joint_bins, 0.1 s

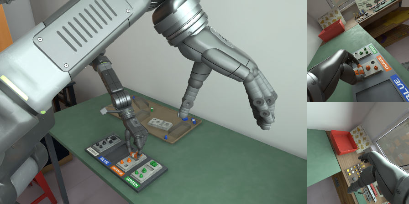R joints 120 32 -79 75 -101 93 -138, 580 -179 472, 0 0 -100, 100 0 0, 96, tips 15 -12 123, 21 106 124, 4 106 125, -13 107 122, -28 104 102. L joints 71 85 -105 130 56 -19 25, 323 232 48, -3 -23 -97, -81 58 -11, 23, tips 15 -20 125, 15 -72 125, 7 -45 62, -10 -42 56, -22 -42 51. Torso joints 254. Base. Camera 529 -522 661, -14 88 -45, 99 14 -3

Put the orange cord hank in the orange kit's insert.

128 128 128 128 128 128 128 255 128 128 128 128 128 128 128 128 128 128 128 128 128 128 128 127 127 128 128 125 129 131 22 128 128 128 128 128 128 128 128 128 128 128 128 128 128 128 128 128 128 128
